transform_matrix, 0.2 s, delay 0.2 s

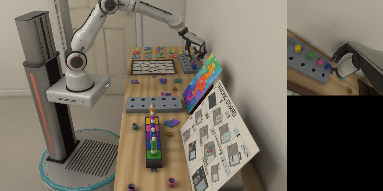R 691 406 101, 4 1 -100, 95 30 4, 29, tips 21 42 177, 33 91 178, 9 92 178, -14 57 94, -30 55 85. Base. Camera 824 -1187 766, -25 82 -52, 96 28 -2
matrix: -0.296 0.954 0.040 0.691 0.955 0.296 0.010 0.406 -0.002 0.041 -0.999 0.101; gripper: 0.029; thumb: 0.021 0.042 0.177; index: 0.033 0.091 0.178; middle: 0.009 0.092 0.178; ring: -0.014 0.057 0.094; little: -0.030 0.055 0.085
base: 0.000 0.000 0.000

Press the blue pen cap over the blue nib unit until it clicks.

matrix: -0.297 0.954 0.046 0.691 0.955 0.297 0.018 0.408 0.003 0.049 -0.999 0.082; index: 0.033 0.092 0.178; little: -0.030 0.055 0.084
